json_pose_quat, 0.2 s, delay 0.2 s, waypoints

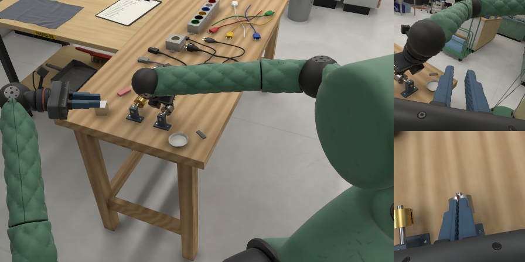R 932 15 78, 41 -41 -82, -71 -71 0, 2. L 806 258 262, -26 -96 -14, -97 26 0, 18. Camera -65 320 951, 66 -28 -70, -39 -92 0
{"right": {"position": [0.932, 0.015, 0.078], "rotation": [0.115, 0.880, -0.366, 0.280], "gripper": 0.002}, "left": {"position": [0.806, 0.258, 0.262], "rotation": [0.519, 0.459, -0.601, 0.399], "gripper": 0.018}}

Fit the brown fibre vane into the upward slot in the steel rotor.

{"right": {"rotation": [0.104, 0.889, -0.368, 0.252], "gripper": 0.000}, "left": {"position": [0.806, 0.259, 0.262], "rotation": [0.518, 0.460, -0.601, 0.399]}}
